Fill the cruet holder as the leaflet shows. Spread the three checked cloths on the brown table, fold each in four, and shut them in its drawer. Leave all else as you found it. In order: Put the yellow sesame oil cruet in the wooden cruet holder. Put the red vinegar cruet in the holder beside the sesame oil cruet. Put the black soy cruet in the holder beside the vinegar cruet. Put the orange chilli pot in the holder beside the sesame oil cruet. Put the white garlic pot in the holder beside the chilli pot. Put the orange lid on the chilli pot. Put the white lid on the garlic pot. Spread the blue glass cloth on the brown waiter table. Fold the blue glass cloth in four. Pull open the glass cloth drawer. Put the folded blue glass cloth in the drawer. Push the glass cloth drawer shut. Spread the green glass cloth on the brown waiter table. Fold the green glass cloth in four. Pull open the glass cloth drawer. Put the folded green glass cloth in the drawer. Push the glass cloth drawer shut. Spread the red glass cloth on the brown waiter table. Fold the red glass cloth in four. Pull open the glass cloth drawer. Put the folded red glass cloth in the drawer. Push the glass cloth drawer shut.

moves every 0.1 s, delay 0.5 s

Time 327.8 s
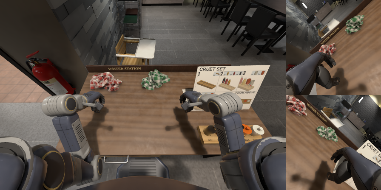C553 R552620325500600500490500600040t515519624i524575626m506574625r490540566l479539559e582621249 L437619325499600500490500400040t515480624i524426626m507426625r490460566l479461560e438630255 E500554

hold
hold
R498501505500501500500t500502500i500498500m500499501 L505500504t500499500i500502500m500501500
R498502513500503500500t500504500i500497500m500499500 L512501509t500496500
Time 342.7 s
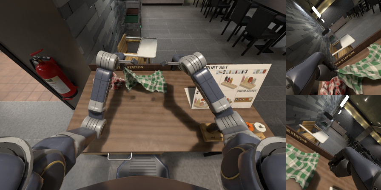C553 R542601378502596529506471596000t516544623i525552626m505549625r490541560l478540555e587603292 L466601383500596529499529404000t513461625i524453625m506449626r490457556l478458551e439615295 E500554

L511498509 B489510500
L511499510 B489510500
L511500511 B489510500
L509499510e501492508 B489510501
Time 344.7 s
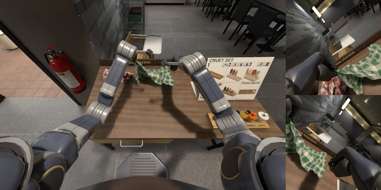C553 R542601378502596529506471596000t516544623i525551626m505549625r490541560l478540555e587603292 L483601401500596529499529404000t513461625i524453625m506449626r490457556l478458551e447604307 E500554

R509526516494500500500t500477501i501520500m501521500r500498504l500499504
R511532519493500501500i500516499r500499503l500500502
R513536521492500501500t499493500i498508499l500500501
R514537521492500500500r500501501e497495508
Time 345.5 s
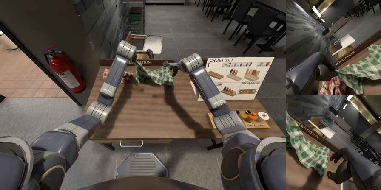C553 R547613385501598519506481598036t516521624i526571626m506572626r490539565l478539559e586603292 L483601401500596529499529404000t513461625i524453625m506449626r490457556l478458551e447604307 E500554

R505540512498501500500
R502537507
R500530504
R500522501
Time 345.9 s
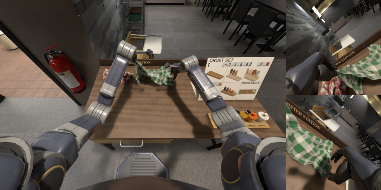C553 R553631395501600505506495600040t515519624i524574626m506574626r490540566l479539559e584601297 L483601400500596529499529404000t513461625i524453625m506449626r490457556l478458551e447604307 E500554

R499514500
R499506500
hold
hold
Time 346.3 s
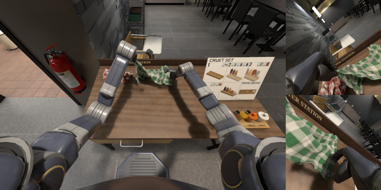C553 R556650401500600499506501600038t515520625i524573626m506574626r490540566l479539559e579601299 L483601400500596529499529404000t513461625i524453625m506449626r490457556l478458551e447604306 E500554

hold
hold
hold
R500500499
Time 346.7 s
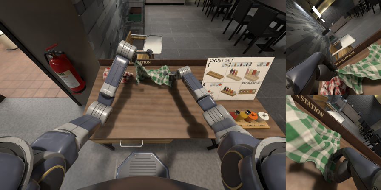C553 R556655401500600500506500600038t515520625i524573626m506574626r490540566l479539559e577603299 L483601400500596529499529404000t513461625i524453625m506449626r490457556l478458551e447604306 E500554

R500502499
R499502499
R499502499
R499503498m501500500
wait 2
R500503499
Rt501500500
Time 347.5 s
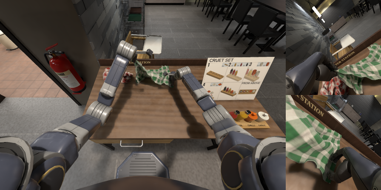C553 R556656401500600500506500600038t515520625i524573626m506574626r490540566l479539559e577603299 L483601400500596529499529404000t513461625i524453625m506449626r490457556l478458551e447604307 E500554

hold
Rt501505500i500495500m500496500
Rt500506500i500494500m500495500
R500504498i500494500m500495500
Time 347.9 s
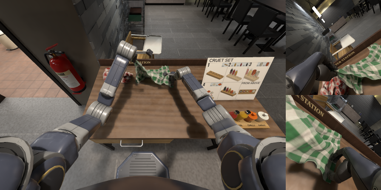C553 R556656402500600500506500600038t515520625i524573626m507573625r490540566l479539559e577603300 L483601401500596529499529404000t513461625i524453625m506449626r490457556l478458551e447604307 E500554

Rt500506500i500493500m500495500
Rt501506500i500494500m500495500
Rt501507500i500493500m500495500
R500504499t501507499i499493499m500495500
Rt501508499i499493499m500495500
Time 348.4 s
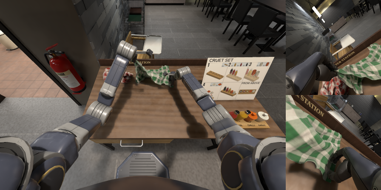C553 R556656402500600500506500600032t515522625i524569626m507569625r490540566l479539559e577603300 L483601401500596529499529404000t513461625i524453625m506449626r490457556l478458551e447604307 E500554

R500503499i500494500m500495500
Rt500505500i500496500m500495500
R500503498t500505500i500495500m500495500
Rt500505500i500494500m500495500
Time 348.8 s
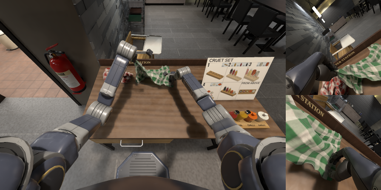C553 R556656402500600500506500600021t515526625i524561626m507563625r490540566l479539559e577603300 L483601401500596529499529404000t513461625i524453625m506449626r490457556l478458551e447604307 E500554

Rt500506500i500495499m500495500
Rt500506500i500495499m500494500
Rt500502499m500494499
R501504498t501511497i498495498m499496498
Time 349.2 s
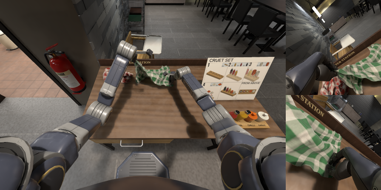C553 R555656402500600500506500600008t515532625i524554626m507557625r490540566l479539559e577603300 L483601401500596529499529404000t513461625i524453625m506449626r490457556l478458551e447604307 E500554

Rt503528489i495488494m498489493r500501498l500500498
Rt506541479i493481491m498483489r500500497l501500497
Rt507544475i493478488m498481487r500500497
Rt508543475i493478488r500500497l501501497
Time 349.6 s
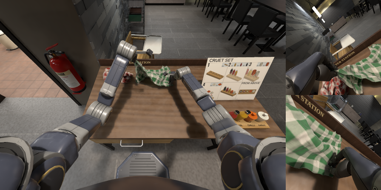C553 R555656402500600500506500600001t514534625i524548625m507552626r490540566l479539559e577603300 L483601401500596529499529404000t513461625i524453625m506449626r490457556l478458551e447604307 E500554

R501504498r500500497
Rr500500497l500500498
Ri492480489r500500497l500500498
Rl500500498
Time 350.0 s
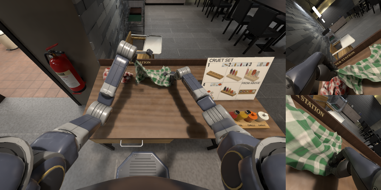C553 R555656402500600500506500600000t513537625i523548625m505549625r490540564l479539557e577603300 L483601401500596529499529404000t513461625i524453625m506449626r490457556l478458551e447604307 E500554

Rr499501497l500501498
hold
Rl500501499
Rr500501499l500501499
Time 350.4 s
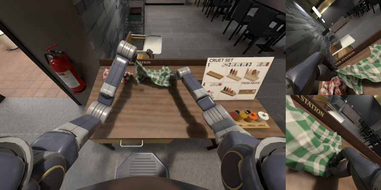C553 R555656402500600501506499600000t514538624i524547625m506550625r491540560l479540554e577603300 L483601401500596529499529404000t513461625i524453625m506449626r490457556l478458551e447604307 E500554

hold
Rr500502499
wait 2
R500500497500500500500 L500498499
R500495497 L499497497
R500487496502499500500 L499495495
R500479496503499500500 L498493494
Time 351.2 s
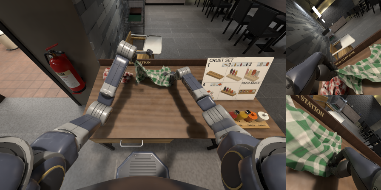C553 R555656402500600501506499600000t514538624i524547625m506550625r490542556l478542551e577603300 L483601401500596529499529404000t513461625i524453625m506449626r490457556l478458551e447604307 E500554

R500476494503499500500 L497491492
R499473495503499500500 L497491492
R499473495503499500500 L497492493
R499473495503498500500 L497491493
R499473495503498499500 L496491493501500500500
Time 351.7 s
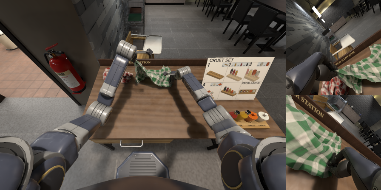C553 R555654401500600502506498600000t514538624i524547625m506550625r490543556l478542551e578603298 L483600399500596529499529404000t513461625i524453625m506449626r490457556l478458551e447604306 E500554

R499472495503499499500e507494501 L496491493
R499473495503499500500e508493501 L495491493501500500500
R499473494503499500500 L495490494
R499473494503499500500 L495491495501500500500
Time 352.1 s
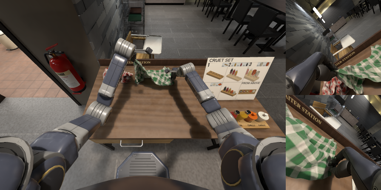C553 R555644400500600506504494600000t514538624i524547625m506550625r490543556l478542551e581604296 L482597397500596529499529404000t513461625i524453625m506449626r490457556l478458551e446604307 E500554

R499473494503499500500 L494491495
R499473493504499500500 L494491494502500500500
R500473492504500500500 L494491494
R500474492503500500500 L495491494501500500500
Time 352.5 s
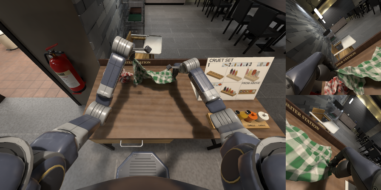C553 R555633398501599511502489599000t514538624i524547625m506550625r490543556l478542551e584602295 L480593395500595530499530405000t513461625i524453625m506449626r490457556l478458551e446604307 E500554

R499474492504500500500 L495491494501500500500
R499474492504500500500e506494501 L495491495
R499473492504500500500e507493501 L494491495501500500500
R499474492504500500500 L494491494502500500500
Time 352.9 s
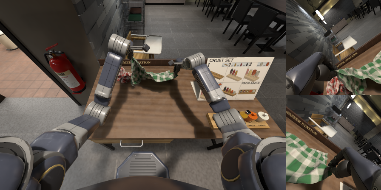C553 R555619395500599517500483599000t514538624i524547625m506550625r490543556l478542551e586601294 L478589393500595532499532405000t513461625i524453625m506450626r490457556l478458551e445604307 E500554

R500474491504500500500 L495491494
R500473491504500500500 L495491494501500500500
R499473492504500500500 L494490494
R499474492503500500500 L494491495501500500500
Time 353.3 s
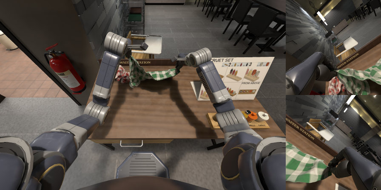C553 R555608393500597522501478597000t514538624i524547624m506549625r490543556l478542551e588600294 L476585391500594534499534406000t513461625i524453625m506450626r490457556l478458551e444604307 E500554

R499474492503500500500 L495491495502500500500
R499474491504500500500e506490503 L495491494
R499474491504500500500 L494491494501500499500
R500477493504500500500 L495492495
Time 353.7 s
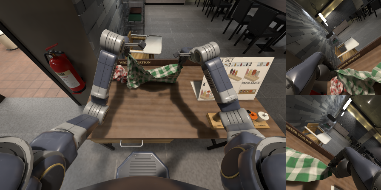C553 R555598390500596528501472596000t514538624i524547624m506549625r490543556l478542551e590598294 L474582389500594535499535406000t513461625i524453625m506450626r490457556l478458551e443603307 E500554

R500481494503500500500 L496493496501500500500
R499486495 L497495497
R499491497501500500500 L497497498501500500500
R499495498 L498498498
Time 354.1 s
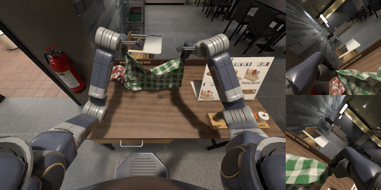C553 R555585386500594534501466594000t514538624i524546624m506549625r490543556l478542551e592594295 L472578387500593537499537407000t513461625i524453625m506450626r490457556l478458551e443603308 E500554

hold
hold
hold
hold
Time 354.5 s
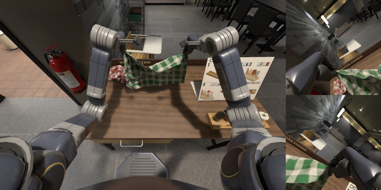C553 R555577384500593538501462593000t514538624i524546624m506549625r490543556l478542551e594591297 L470575386500592538499538408000t513461625i524453625m506450626r490457556l478458551e442602309 E500554

hold
hold
hold
hold
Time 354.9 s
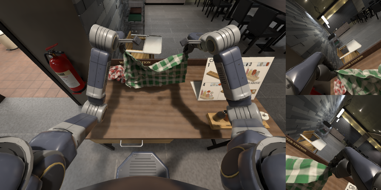C553 R555576384500592538501462592000t514538624i524546624m506549625r490543556l478542551e594591297 L470574385501592539499539408000t513461625i524453625m506450626r490457556l478458551e442602308 E500554

hold
hold
hold
hold
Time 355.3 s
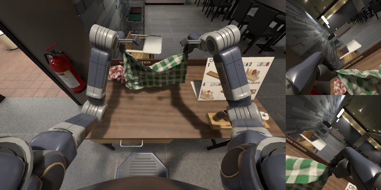C553 R555576384500592538501462592000t514538624i524546624m506549625r490543556l478542551e594591297 L470575385500592539499539408000t513461625i524453625m506450626r490457556l478458551e442602308 E500554

hold
hold
hold
hold
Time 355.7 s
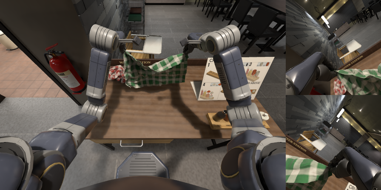C553 R555576384500592538501462592000t514538624i524546624m506549625r490543556l478542551e594591297 L470575385500592539499539408000t513461625i524453625m506450626r490457556l478458551e442602308 E500554

B497500500
B486498499
B473496499
B466495499
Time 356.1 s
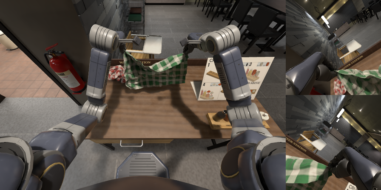C553 R555576384500592538501462592000t514538624i524546624m506549625r490543556l478542551e594591297 L470575385500592539499539408000t513461625i524453625m506450626r490457556l478458551e442602308 E500554

B471496499
B485498499
hold
hold
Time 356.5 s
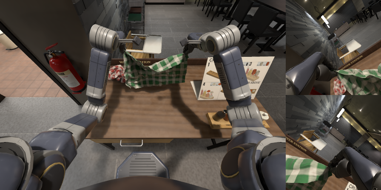C554 R555576384500593538501462593000t514538624i524546624m506549625r490543556l478542551e594591295 L470575385501592538499538408000t513461625i524453625m506450626r490457556l478458551e442602307 E500554

hold
hold
hold
hold
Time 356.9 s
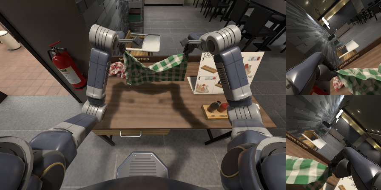C553 R555574385500592539501461592000t514538624i524546624m506549625r490543556l478542551e593591301 L470573386500592540499540408000t513461625i524453625m506450626r490457556l478458551e441603312 E500554

hold
hold
hold
hold
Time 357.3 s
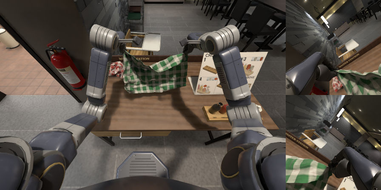C554 R555576384500593538501462593000t514538624i524546624m506549625r490543556l478542551e594591295 L470575385501592538499538408000t513461625i524453625m506450626r490457556l478458551e442602307 E500554

R499499499 L497499499
R498501501 L495500501
R496505506 L491503505
R494507509 L488504509
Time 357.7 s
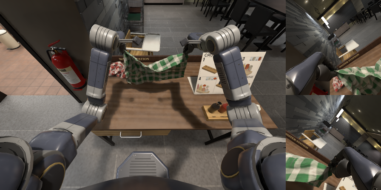C553 R555576384500592538501462592000t514538624i524546624m506549625r490543556l478542551e594591297 L470575386500592539499539408000t513461625i524453625m506450626r490457556l478458551e442602309 E500554

R493507511 L486505511
R494508511 L484505511
R494508511501500500500 L484505511
R494508511 L485504511
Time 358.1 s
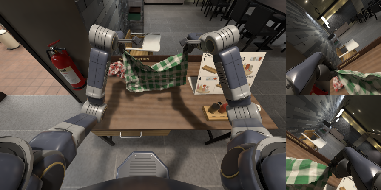C553 R555576385500592538501462592000t514538624i524546624m506549625r490543556l478542551e593591297 L469575386500592539499539408000t513461625i524453625m506450626r490457556l478458551e441602309 E500554

R494508512 L485505511
R493509512 L485505511
R494509512 L484505511
R494508511 L484504511
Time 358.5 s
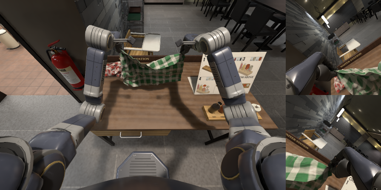C553 R552580390500593538501462593000t514538624i524546624m506549625r490543556l478542551e591592298 L463577391500592539499539408000t513461625i524453625m506450626r490457556l478458551e439603308 E500554

R494507510 L487504509
R495506508 L489503508
R497504505 L492502505
R498502503501500500500 L495501502
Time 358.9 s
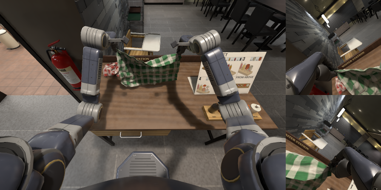C553 R550584396500592538501462592000t514538624i524546624m506549625r490543556l478542551e588592300 L457580397501592539499539408000t513461625i524453625m506450626r490457556l478458551e436603308 E500554

L498500500
L499499499
hold
hold
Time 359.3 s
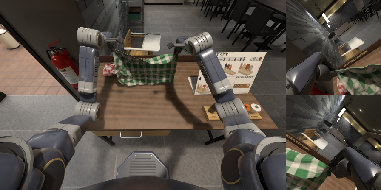C553 R548588401500592538501462592000t514538624i524546624m506549625r490543556l478542551e586593302 L451582401501592539499539408000t513461625i524453625m506450626r490457556l478458551e434602308 E500554

hold
hold
hold
hold
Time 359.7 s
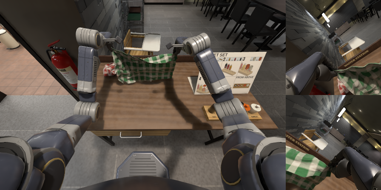C553 R547588402500592539501461592000t514538624i524546624m506549625r490543556l478542551e585593302 L450582402501592539499539408000t513461625i524453625m506450626r490457556l478458551e434602308 E500554

hold
hold
hold
hold
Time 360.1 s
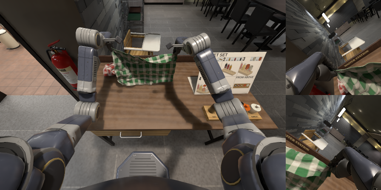C553 R547588402500592539501461592000t514538624i524546624m506549625r490543556l478542551e585593302 L450582402501592539499539408000t513461625i524453625m506450626r490457556l478458551e434602308 E500554

hold
hold
hold
hold
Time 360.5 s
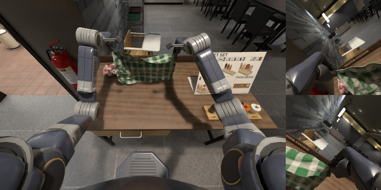C553 R547588402500592539501461592000t514538624i524546624m506549625r490543556l478542551e585593302 L450582402501592539499539408000t513461625i524453625m506450626r490457556l478458551e434602308 E500554

hold
hold
hold
hold
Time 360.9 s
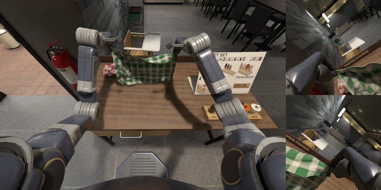C553 R547588402500592539501461592000t514538624i524546624m506549625r490543556l478542551e585593302 L450582402501592539499539408000t513461625i524453625m506450626r490457556l478458551e434602308 E500554

hold
hold
hold
hold
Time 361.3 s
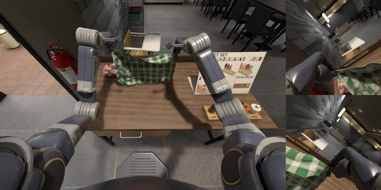C553 R547588402500592539501461592000t514538624i524546624m506549625r490543556l478542551e585593302 L450582402501592539499539408000t513461625i524453625m506450626r490457556l478458551e434602308 E500554

hold
hold
hold
hold
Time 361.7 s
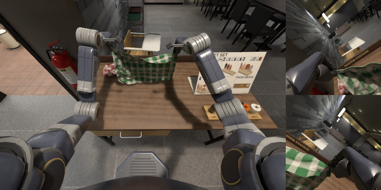C553 R547588402500592539501461592000t514538624i524546624m506549625r490543556l478542551e585593302 L450582402501592539499539408000t513461625i524453625m506450626r490457556l478458551e434602308 E500554

hold
hold
hold
hold
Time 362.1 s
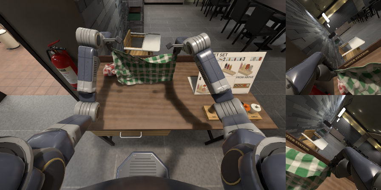C553 R547588402500592539501461592000t514538624i524546624m506549625r490543556l478542551e585593302 L450582402501592539499539408000t513461625i524453625m506450626r490457556l478458551e434602308 E500554

hold
hold
hold
hold
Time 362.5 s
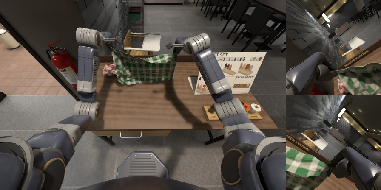C553 R547588402500592539501461592000t514538624i524546624m506549625r490543556l478542551e585593302 L450582402501592539499539408000t513461625i524453625m506450626r490457556l478458551e434602308 E500554

hold
hold
hold
hold
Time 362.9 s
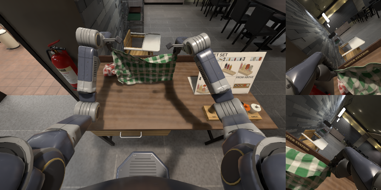C553 R547588402500592539501461592000t514538624i524546624m506549625r490543556l478542551e585593302 L450582402501592539499539408000t513461625i524453625m506450626r490457556l478458551e434602308 E500554

hold
hold
hold
hold
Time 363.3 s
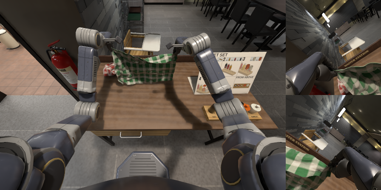C553 R547588402500592539501461592000t514538624i524546624m506549625r490543556l478542551e585593302 L450582402501592539499539408000t513461625i524453625m506450626r490457556l478458551e434602308 E500554

R500502498 L499502498
R501506497 L499506497
R502510496e503504495 L498511495
R502513495 L497514494
